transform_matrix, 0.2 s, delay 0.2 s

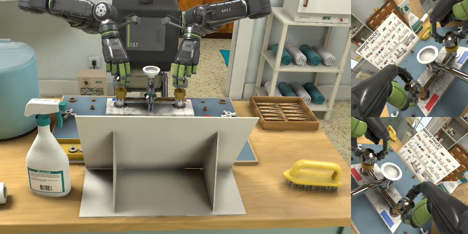R 493 -96 135, 0 1 -100, 94 34 0, 43, tips 15 16 124, 24 73 125, 7 74 125, -10 43 56, -22 42 51. L 493 107 135, 0 0 -100, -94 34 0, 43, tips 15 -16 124, 24 -74 125, 6 -74 125, -10 -43 56, -22 -42 51. Base. Camera 1774 -72 744, -86 11 -50, 9 99 7
right matrix: -0.340 0.940 -0.003 0.493 0.940 0.340 0.005 -0.096 0.006 -0.002 -1.000 0.135; gripper: 0.043; thumb: 0.015 0.016 0.124; index: 0.024 0.073 0.125; middle: 0.007 0.074 0.125; ring: -0.010 0.043 0.056; little: -0.022 0.042 0.051
left matrix: -0.339 -0.941 0.001 0.493 -0.941 0.339 0.000 0.107 -0.001 -0.001 -1.000 0.135; gripper: 0.043; thumb: 0.015 -0.016 0.124; index: 0.024 -0.074 0.125; middle: 0.006 -0.074 0.125; ring: -0.010 -0.043 0.056; little: -0.022 -0.042 0.051
base: 0.000 0.000 0.000

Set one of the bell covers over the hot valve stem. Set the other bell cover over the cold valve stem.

right matrix: -0.340 0.940 -0.003 0.494 0.940 0.340 0.005 -0.096 0.006 -0.001 -1.000 0.121; gripper: 0.028; thumb: 0.016 0.036 0.120; index: 0.022 0.063 0.123; middle: 0.007 0.064 0.122
left matrix: -0.339 -0.941 0.003 0.494 -0.941 0.339 0.000 0.108 -0.001 -0.003 -1.000 0.121; gripper: 0.027; thumb: 0.016 -0.034 0.121; index: 0.023 -0.064 0.123; middle: 0.006 -0.067 0.123; ring: -0.011 -0.043 0.056; little: -0.021 -0.042 0.051
